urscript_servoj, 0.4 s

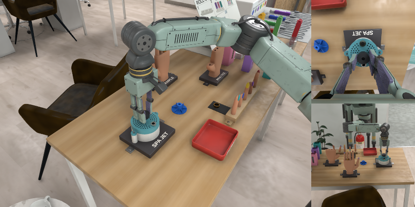R joints 43 104 -80 95 105 -98 69, 736 56 106, 0 0 -100, 26 97 -1, 31. Torso joints 599. Base. Camera 462 513 579, 35 -69 -64, -90 -44 -3
servoj([0.7529, 1.8178, -1.3987, 1.6657, 1.8339, -1.7183, 1.2129])
rq_move(188)
set_torso([0.599])
set_base([0.000, 0.000, 0.0000])

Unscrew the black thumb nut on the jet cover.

servoj([0.7470, 1.7741, -1.3589, 1.6677, 1.7967, -1.7584, 0.3214])
rq_move(255)
set_torso([0.602])
